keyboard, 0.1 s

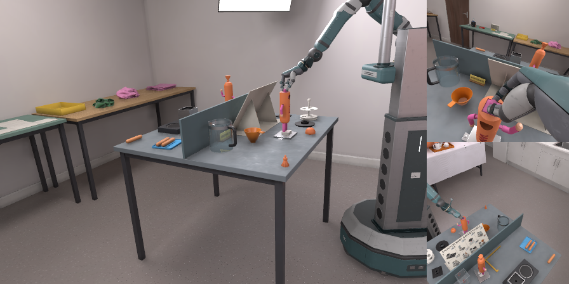R 376 268 1680, -31 86 -40, -82 -3 57, 0, tips 16 37 124, 16 59 125, 7 45 63. Base. Camera 536, -2 31 95, 100 7 0

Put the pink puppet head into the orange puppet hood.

-
